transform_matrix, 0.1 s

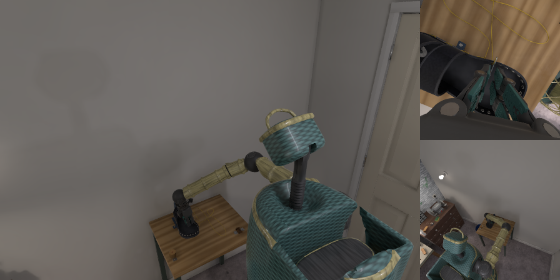R 755 173 111, 6 -20 -98, -96 -26 0, 12. Camera -470 522 1313, 82 -35 -45, -42 -91 -5
matrix: 0.257 -0.965 0.057 0.755 -0.945 -0.263 -0.196 0.173 0.204 -0.004 -0.979 0.111; gripper: 0.012

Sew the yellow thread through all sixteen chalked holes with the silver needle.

matrix: 0.248 -0.965 0.088 0.757 -0.908 -0.263 -0.327 0.165 0.339 0.001 -0.941 0.127
